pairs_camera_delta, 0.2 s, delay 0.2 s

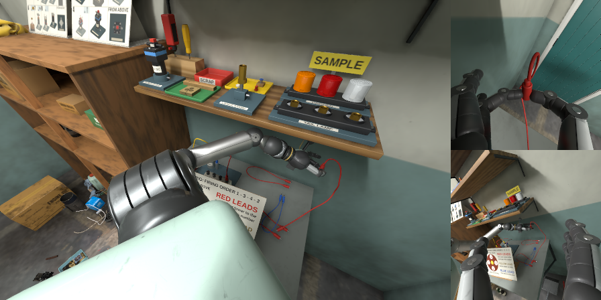R 418 244 83, 3 -63 78, 94 28 19, 126, tips 0 -75 145, 23 74 147, 0 74 147, -23 74 147. L 390 81 653, 90 42 11, -10 44 -89, 8, tips 0 15 129, 23 -78 145, 0 -11 131, -23 -77 145. Base. Head 61 43. Camera 811, 0 -73 -68

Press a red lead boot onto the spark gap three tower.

R: position x=+0 y=+0 z=+0 rotation rx=+0.1 ry=+0.0 rz=+0.0 thumb thumb_x=+0 thumb_y=+0 thumb_z=+0 | L: position x=-50 y=-53 z=+38 rotation rx=-4.4 ry=-2.7 rz=-6.6 grip=-8 thumb thumb_x=+0 thumb_y=-9 thumb_z=-6 index index_x=+0 index_y=+0 index_z=+0 middle middle_x=+0 middle_y=+13 middle_z=-7 ring ring_x=+0 ring_y=+0 ring_z=+0 | base forward=+0 left=+0 turn_left=+0.0 | head pan=-0.1 tilt=+0.0
